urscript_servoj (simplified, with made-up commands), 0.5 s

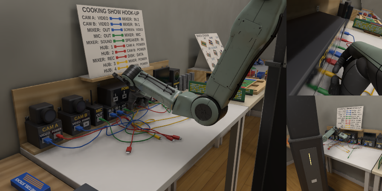R joints 58 15 94 -39 -87 92, 279 -566 42, 18 -35 -92, -85 -52 3, 0, tips 19 42 129, 24 67 132, 8 55 75, -14 52 68. Torso joints 655. Base. Camera 624 500 426, -34 -90 -27, -94 35 -1
servoj([1.0150, 0.2685, 1.6323, -0.6788, -1.5135, 1.6082])
rq_move(255)
set_thumb([0.019, 0.042, 0.129])
set_index([0.024, 0.067, 0.132])
set_middle([0.008, 0.055, 0.075])
set_ring([-0.014, 0.052, 0.068])
set_torso([0.655])
set_base([0.000, 0.000, 0.0000])

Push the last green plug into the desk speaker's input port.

servoj([1.0285, 0.2203, 1.7949, -0.6674, -1.6204, 1.5032])
rq_move(239)
set_thumb([0.022, 0.038, 0.129])
set_index([0.023, 0.075, 0.131])
set_middle([0.007, 0.054, 0.085])
set_ring([-0.014, 0.048, 0.077])
